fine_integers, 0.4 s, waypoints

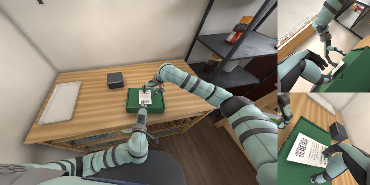R 497 -23 895, -6 -14 -99, 40 90 -15, 64, tips 13 1 105, 18 79 105, 3 77 105. L 368 9 915, 74 1 -67, -67 0 -74, 22, tips 13 -22 104, 18 -56 105, 4 -57 105. Base. Head 6 46. Camera 127 6 1372, 61 7 -79, 10 -99 -1
49742,-2331,89485,-6384,-30387,2346,6380,1290,129,10457,1763,7876,10536,333,7663,10497,36770,856,91535,-17331,17231,-7551,2230,1262,-2160,10436,1803,-5647,10541,381,-5652,10478,0,0,0,1004,8009

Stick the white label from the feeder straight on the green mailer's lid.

49737,-2383,88556,-6337,-30228,2738,7063,1295,115,10455,1768,7922,10529,434,8985,10626,37085,953,91500,-17355,17207,-7554,2240,1249,-2114,10427,1799,-5626,10545,303,-5649,10466,6,5,4,1017,8003
